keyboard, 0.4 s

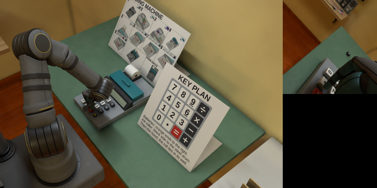R -202 1036 854, 0 100 0, -60 0 80, 4, tips 13 27 104, 13 52 106, 5 37 62. Base. Camera 1101, 1 75 66, 100 -1 0

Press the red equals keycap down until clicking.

> f6 x4 thumb 0 3 0 index 1 -6 -1
